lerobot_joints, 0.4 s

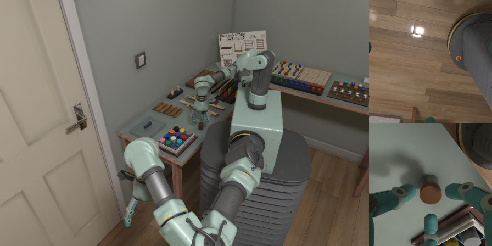R joints 47 81 -57 137 -135 106 113, 302 -365 61, 1 1 -100, 4 100 1, 41, tips 0 -29 146, 25 14 147, -25 15 147. L joints 133 82 -105 126 -121 138 -75, 307 402 265, 0 0 -100, 35 -94 0, 142, tips 0 82 147, 71 -41 147, -71 -41 147. Torso joints 333. Base. Camera 70 852 966, 21 -77 -60, -97 -25 -2
{"right_j1.pos": 46.7, "right_j2.pos": 81.0, "right_j3.pos": -56.6, "right_j4.pos": 136.6, "right_j5.pos": -134.7, "right_j6.pos": 105.8, "right_j7.pos": 112.8, "right_grip.pos": 29, "right_thumb_x.pos": 0.0, "right_thumb_y.pos": -28.5, "right_thumb_z.pos": 146.5, "right_index_x.pos": 24.7, "right_index_y.pos": 14.2, "right_index_z.pos": 146.7, "right_middle_x.pos": -24.6, "right_middle_y.pos": 14.6, "right_middle_z.pos": 146.7, "left_j1.pos": 132.7, "left_j2.pos": 81.8, "left_j3.pos": -105.3, "left_j4.pos": 126.0, "left_j5.pos": -121.1, "left_j6.pos": 138.0, "left_j7.pos": -75.5, "left_grip.pos": 100, "left_thumb_x.pos": 0.0, "left_thumb_y.pos": 82.0, "left_thumb_z.pos": 146.6, "left_index_x.pos": 71.1, "left_index_y.pos": -41.0, "left_index_z.pos": 146.5, "left_middle_x.pos": -71.1, "left_middle_y.pos": -41.1, "left_middle_z.pos": 146.5, "t1.pos": 333.4, "forward.pos": 0.0, "left.pos": 0.0, "turn_left.pos": 0.0}

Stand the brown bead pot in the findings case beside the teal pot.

{"right_j1.pos": 44.8, "right_j2.pos": 80.0, "right_j3.pos": -57.8, "right_j4.pos": 135.8, "right_j5.pos": -136.8, "right_j6.pos": 104.4, "right_j7.pos": 113.7, "right_grip.pos": 29, "right_thumb_x.pos": 0.0, "right_thumb_y.pos": -28.1, "right_thumb_z.pos": 146.5, "right_index_x.pos": 24.9, "right_index_y.pos": 14.5, "right_index_z.pos": 146.8, "right_middle_x.pos": -24.7, "right_middle_y.pos": 14.8, "right_middle_z.pos": 146.7, "left_j1.pos": 132.7, "left_j2.pos": 81.8, "left_j3.pos": -105.3, "left_j4.pos": 126.0, "left_j5.pos": -121.1, "left_j6.pos": 138.0, "left_j7.pos": -75.5, "left_grip.pos": 100, "left_thumb_x.pos": 0.0, "left_thumb_y.pos": 82.0, "left_thumb_z.pos": 146.6, "left_index_x.pos": 71.1, "left_index_y.pos": -41.1, "left_index_z.pos": 146.5, "left_middle_x.pos": -71.1, "left_middle_y.pos": -41.1, "left_middle_z.pos": 146.5, "t1.pos": 333.4, "forward.pos": -0.1, "left.pos": 0.0, "turn_left.pos": 0.0}
